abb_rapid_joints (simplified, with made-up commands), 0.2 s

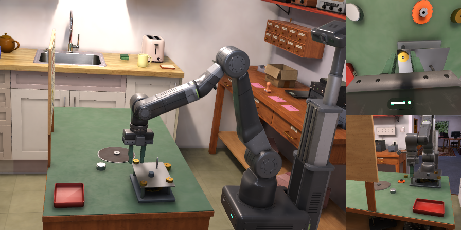R joints -4 33 81 0 66 86, 563 -26 82, 0 1 -100, -99 -14 0, 33. Torso joints 410. Base. Camera 733 1509 798, -18 -93 -32, -98 15 10
MoveAbsJ [-4.3,32.6,81.5,0.3,65.7,86.2], v10, fine, tool0;
g_MoveTo 32.7;
Set_torso [410.1];
Set_base [0.0,0.0,0.0];

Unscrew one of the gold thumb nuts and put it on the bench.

MoveAbsJ [-4.3,32.6,81.5,0.2,65.7,113.7], v10, fine, tool0;
Set_base [-0.2,0.0,0.0];
